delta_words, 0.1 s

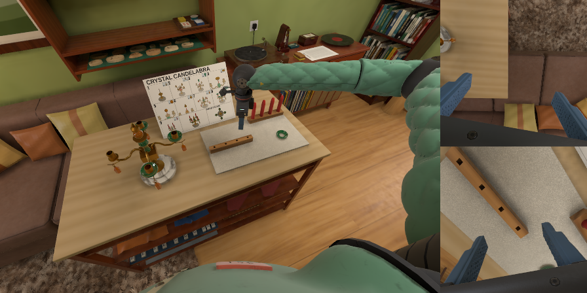R 76 551 598, 0 100 -1, 11 1 99, 76. L -721 145 289, 0 100 0, -99 0 -16, 110. Base. Head -9 50. Camera 701, -3 78 63, 100 3 0

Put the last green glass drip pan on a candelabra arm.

R right 55 down 16 away 8 tipaway 0 L left 2 up 1 near 2 tipaway 0 B500500500
